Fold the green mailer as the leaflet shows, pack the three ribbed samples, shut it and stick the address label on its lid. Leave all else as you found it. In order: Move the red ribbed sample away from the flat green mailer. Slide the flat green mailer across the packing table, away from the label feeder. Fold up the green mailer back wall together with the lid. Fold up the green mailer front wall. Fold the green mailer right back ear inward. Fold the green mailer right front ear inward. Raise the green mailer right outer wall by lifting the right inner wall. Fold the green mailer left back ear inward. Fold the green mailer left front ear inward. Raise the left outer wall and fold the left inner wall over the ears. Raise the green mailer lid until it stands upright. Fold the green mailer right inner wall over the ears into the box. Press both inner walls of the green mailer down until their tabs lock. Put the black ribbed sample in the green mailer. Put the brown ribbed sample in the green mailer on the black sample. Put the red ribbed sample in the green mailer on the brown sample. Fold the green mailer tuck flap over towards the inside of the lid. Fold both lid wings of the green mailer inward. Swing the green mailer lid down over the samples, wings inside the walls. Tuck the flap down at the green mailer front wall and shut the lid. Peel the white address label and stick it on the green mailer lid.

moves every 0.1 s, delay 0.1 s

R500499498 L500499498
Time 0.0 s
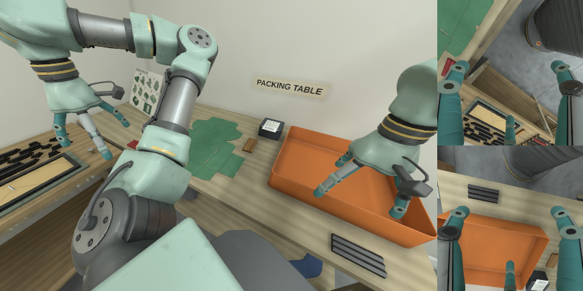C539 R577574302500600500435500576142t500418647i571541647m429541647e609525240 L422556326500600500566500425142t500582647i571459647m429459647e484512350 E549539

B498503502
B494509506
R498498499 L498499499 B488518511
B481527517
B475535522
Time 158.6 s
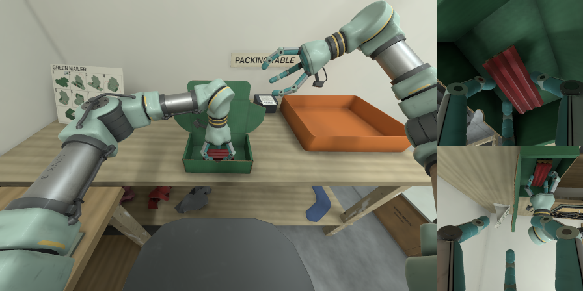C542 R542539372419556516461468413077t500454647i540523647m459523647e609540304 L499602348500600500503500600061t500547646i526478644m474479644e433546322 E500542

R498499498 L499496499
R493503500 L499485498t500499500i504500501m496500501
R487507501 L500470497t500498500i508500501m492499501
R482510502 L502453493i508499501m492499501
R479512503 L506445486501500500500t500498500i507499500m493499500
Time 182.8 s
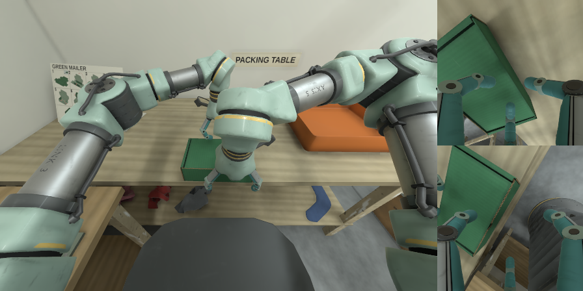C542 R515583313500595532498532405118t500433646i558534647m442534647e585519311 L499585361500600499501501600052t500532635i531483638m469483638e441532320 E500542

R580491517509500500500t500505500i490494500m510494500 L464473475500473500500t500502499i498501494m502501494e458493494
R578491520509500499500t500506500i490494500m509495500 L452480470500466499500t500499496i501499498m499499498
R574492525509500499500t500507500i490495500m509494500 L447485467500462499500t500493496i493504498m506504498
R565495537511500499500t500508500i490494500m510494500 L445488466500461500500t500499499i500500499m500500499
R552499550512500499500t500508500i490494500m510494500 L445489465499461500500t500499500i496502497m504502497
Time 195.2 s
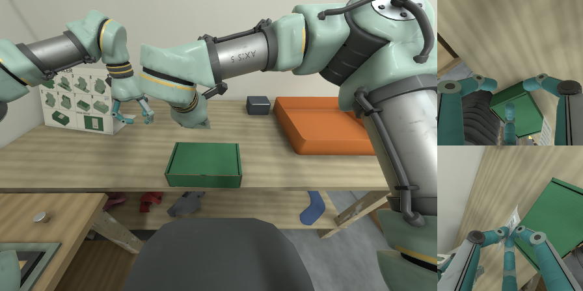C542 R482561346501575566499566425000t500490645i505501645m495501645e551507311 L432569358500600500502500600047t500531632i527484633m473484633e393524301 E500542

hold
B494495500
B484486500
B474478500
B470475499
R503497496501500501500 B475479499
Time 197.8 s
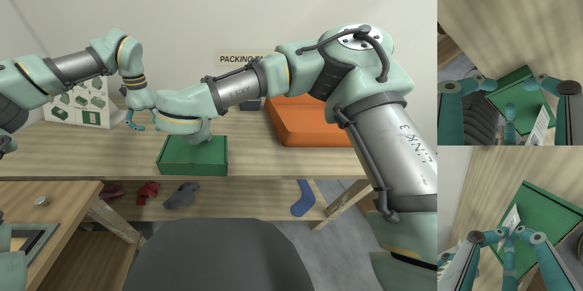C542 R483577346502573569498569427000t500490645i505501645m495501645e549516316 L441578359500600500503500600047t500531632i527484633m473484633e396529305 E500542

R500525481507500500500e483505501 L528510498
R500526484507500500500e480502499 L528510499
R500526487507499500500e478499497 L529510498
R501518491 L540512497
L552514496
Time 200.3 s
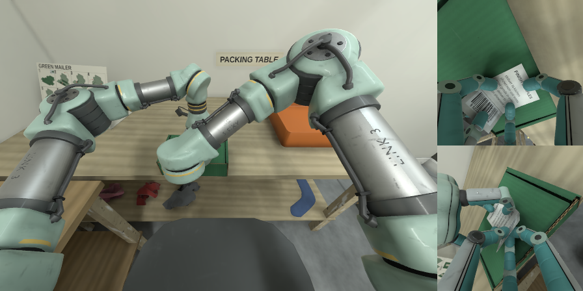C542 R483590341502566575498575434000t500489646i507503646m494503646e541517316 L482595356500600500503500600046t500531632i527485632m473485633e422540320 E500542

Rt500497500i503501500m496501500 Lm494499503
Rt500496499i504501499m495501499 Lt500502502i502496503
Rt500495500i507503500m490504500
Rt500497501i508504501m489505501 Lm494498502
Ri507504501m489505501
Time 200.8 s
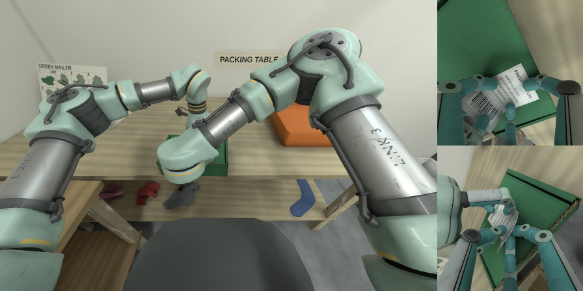C542 R483589341502566575498575434013t500484646i513507646m491507645e541517316 L482595357500600500503500600047t500531633i527485633m472485633e422540320 E500542

R499496491i503502501m489503502 Lm495498502
R498493481501500500500i500501500 Lt500503501
R500488470i498500500m491501502 Li502496502m497498502
R505484463m493499501
R513478459 Li501501502m498500502
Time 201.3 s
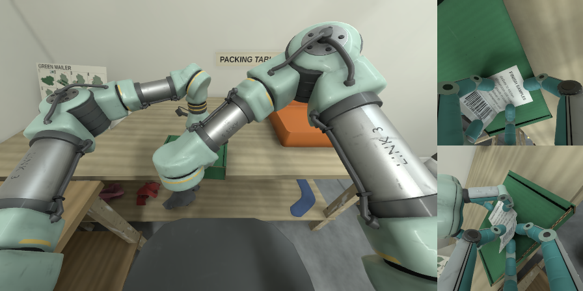C542 R484586333502565576498576435024t500484646i515509646m478512649e538514314 L483595356500600500503500600052t500532633i528479633m470482633e422540320 E500542

R521475457m504495498 Li500502502m499502502
R534474467496500500500m506497499 L498500494501500500500
R547475481491500500500m506498499 L498492487502500500500t500501501i501503501m500502501
R556475490487500500500 L498491476504500500500t500500501i501503501
R561474493485500500500 L499494466506500500500t500499500m501500500
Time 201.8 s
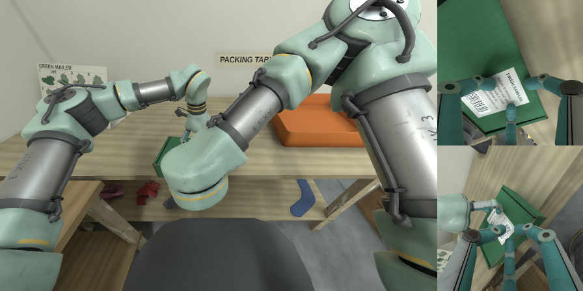C542 R498577322502571571498571429018t500484646i515508646m484508647e553505310 L482594353500600502503498600051t500534634i528483634m470485634e420540319 E500542

R561473491485500500500 L500502467t500498499i500501499m502500499
R560472491485500501500m501500500 L500511477503500500500m503500499
R546478493488500501500 L500513489i499500499m502500499
R528487496
Rt500499500
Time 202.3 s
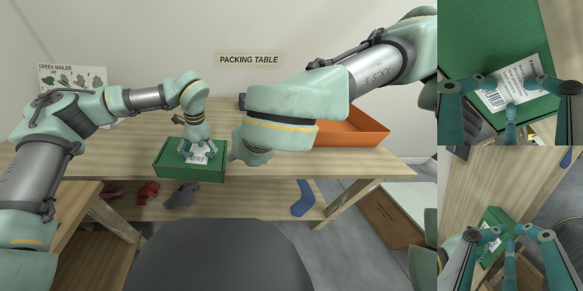C542 R519568320500583556498556417018t500484646i515508646m485508647e584505305 L482596345501600507503493600046t500532633i527486631m473486631e415542318 E500542

Lm500497501
Li500498502m500497502
hold
Li501498503m500496503
hold
R499499500 Li502498503m499496503
hold
Li502497504m498496503
R500499500 Li503497504m498495504
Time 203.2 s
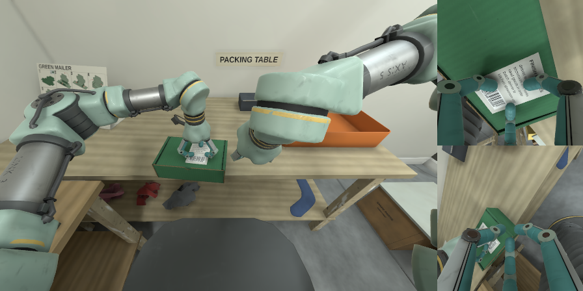C542 R520568320501583556498556417018t500483646i515508646m485508647e585505304 L482595345501600506503494600046t500532633i526484631m473485631e415542318 E500542

hold
hold
R483511498493515505500t500494500i506503500m495503500 L499499499i504497504m497495504
R466522496485531509500t500486500i513507500m487508500 L498493499
R448531493479543513500t500479500i519511500m481511500 L498487499i504497504
R439532490478547514500t500482500i516510500m484510500 L498482499
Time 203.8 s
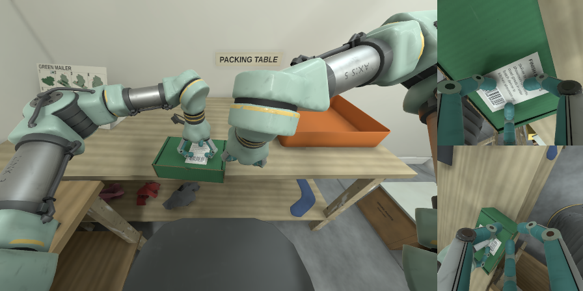C542 R511574319507590544471544415044t500469647i526515647m474515647e573510311 L482594345500600506503494600051t500532633i529482635m472481635e415540318 E500542

R432529487478547515500i510506500m490506500 L500478499501500500500i499501499m500502499
R428526485479546515500t500496500 L501477500i498502497m501503497
R425523486479544515500 L502479503i498502497m501503497
R427523489481540513500 L502481508
R443530492485530510500 L502485512
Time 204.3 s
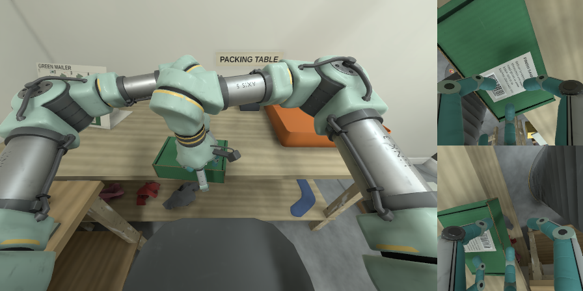C542 R482585313505599509418509444066t500459647i535520647m465521647e547530321 L482586346500600507503493600048t500532633i528484633m472484633e417535317 E500542

R462539496491520507500 L502487515
R482548499496510504500 L502488516
R493549502 L503489516
R500539509 L503489517
R502525516 L502490516
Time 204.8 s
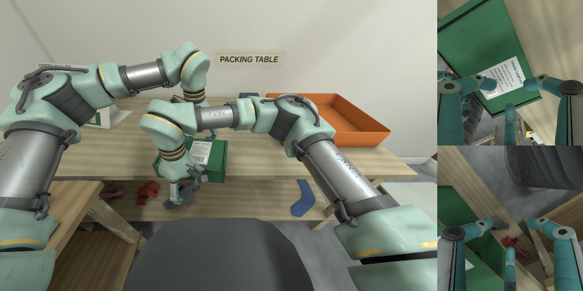C542 R472604313500600500409500459066t500459647i535520647m465521647e541547323 L483581353500600506503494600048t500532633i528484633m472484632e420531317 E500542

R504512524500498501500 L501494514500499500500
R506504528500496501500 L499499511499499500500
R507500531500495500500 L498503509498498500500
R508499532500494500500 L497506508
R508499532500494500500 L496506508498498500500
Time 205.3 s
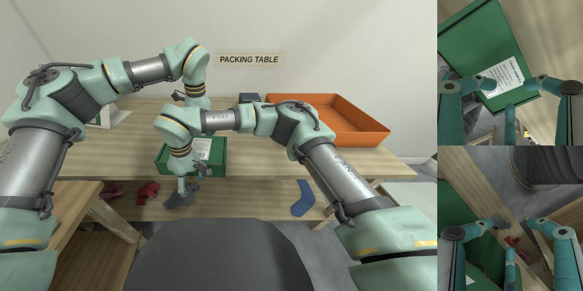C542 R474607324500600500411500455066t500459647i535520647m465521647e544548323 L482581358500600505501495600048t500532633i528484633m472484632e423531318 E500542

R508498528500494500500 L496506507
R508493510m499500500 L498504505
R511485491501497500500
R520471483 L500499500500499500500
R531458485
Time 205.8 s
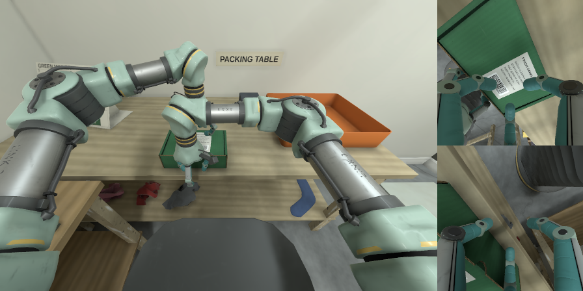C542 R478603327500600500414500449066t500459647i535520647m464521647e548544323 L481583360500600503500497600048t500532633i528484633m472484632e423532318 E500542

R539449491
R542446495
R543444496499500500500 L501499499
R541447496
R529462496
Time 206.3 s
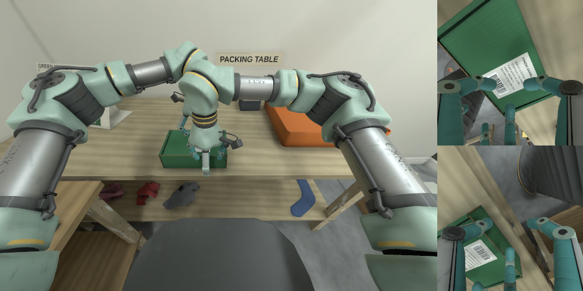C542 R496580325500600500414500449067t500459647i535520647m464521647e564530320 L481583360500600503499497600048t500532633i528484633m472484632e423532318 E500542

R516479497
hold
hold
hold
hold
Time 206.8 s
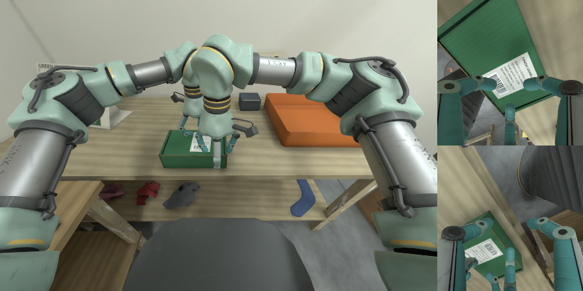C542 R498577325500600500414500449067t500459647i535520647m464521647e567527319 L481583360500600503499497600048t500532633i528484633m472484632e423532318 E500542

L502511487502501500500
L503523477503501500500
L503530477503501500500
L501527485
L501523494
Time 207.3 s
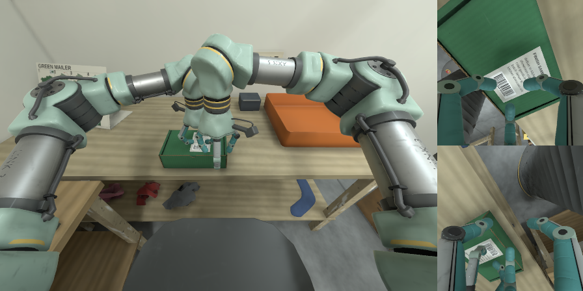C542 R498577325500600500414500449067t500459647i535520647m464521647e567527319 L482591354500600506500494600048t500532633i528484633m472484632e419538318 E500542

L500520498
L500514499
hold
L500505499
Lt500501501i499500501m501500501
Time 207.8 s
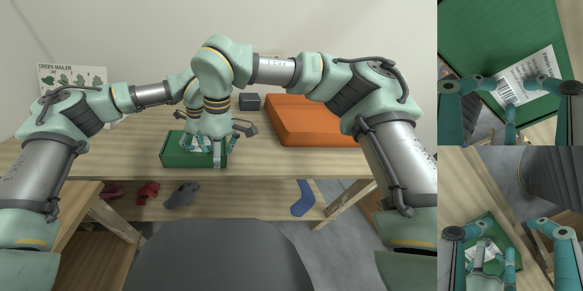C542 R498577325500600500414500449067t500459647i535520647m464521647e567527319 L482596354501600506500494600048t500532632i528484631m472484631e419541319 E500542

Lt500499501i496502500m504502500
Lt500497500i495503499m506503499
R505497502t500496500i504502500m497502500 L500498499t500498501i497502501m504502501
R515495506 L500485498t500504508i503498507m497498507
R524492511t500497500 L500471498t500510512i512493514m487493514
R529490512 L500460498t500514512i514492514m486492514
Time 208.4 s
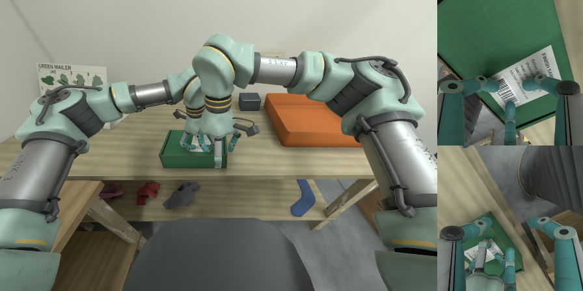C542 R502576327500600500414500449073t500455647i539522647m462522647e571526318 L482593354500600506500494600052t500535640i529484638m471483638e419538318 E500542

R531490513 L488459496m490494508e494479494
R531490513 L468464492t500507503
R531491514 L446470490t500502501
R530490514 L431475487t500500499
R530490514 L424478485
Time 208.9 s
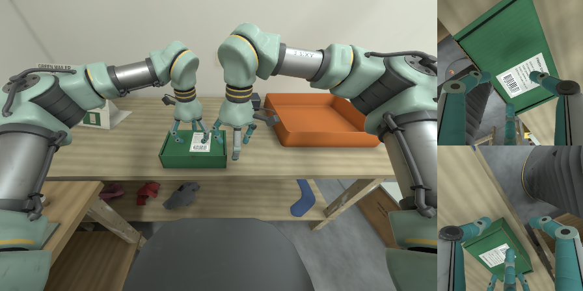C542 R513573332500600500414500449074t500455647i539522647m461522647e581523315 L471580352500600507500493600074t500546647i539478647m461478646e407530312 E500542

R530490514 L422479484
R531490514 L422480484
R531490514 L422479485500500501500
R531490514 L422480484
R531491513 L422479484
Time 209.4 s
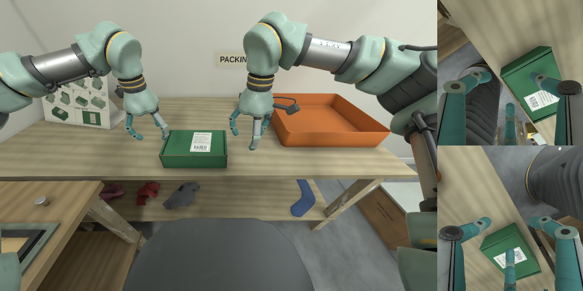C542 R526569339500600500414500449074t500455647i539522647m461522647e590521310 L439572346500600507500493600073t500545646i539478647m461478646e385527295 E500542

R526492511 L436483486
R517494506 L460489491
hold
hold
hold
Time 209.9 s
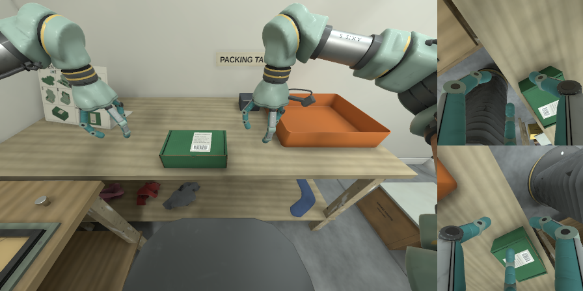C542 R533567343500600500414500449074t500455647i539522647m461522647e594520308 L419567343500600506500494600073t500545646i539478647m461478646e376526285 E500542

hold
hold
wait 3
R501499498
hold
hold
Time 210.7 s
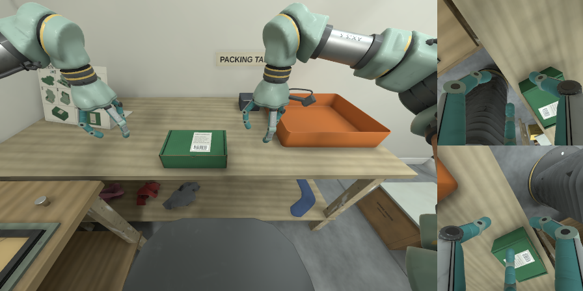C542 R534567342500600500414500449074t500455647i539522647m461522647e594520308 L419567342500600506500494600073t500545646i539478647m461478646e376525285 E500542

hold
hold
hold
hold
hold
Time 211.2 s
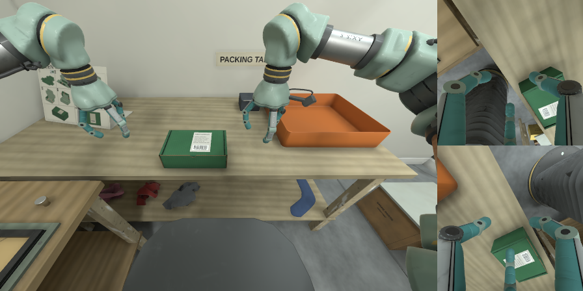C542 R534567342500600500414500449074t500455647i539522647m461522647e594520308 L419567342500600506500494600073t500545646i539478647m461478646e376525285 E500542

hold
hold
hold
hold
hold
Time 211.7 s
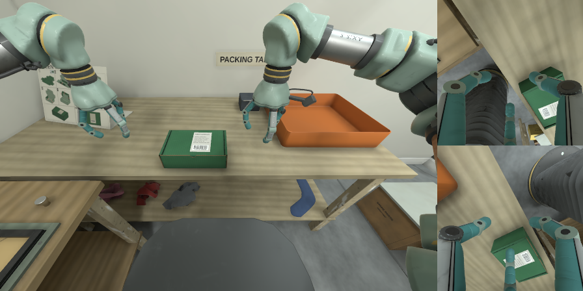C542 R534567342500600500414500449074t500455647i539522647m461522647e594520308 L419567342500600506500494600073t500545646i539478647m461478646e376525285 E500542

done
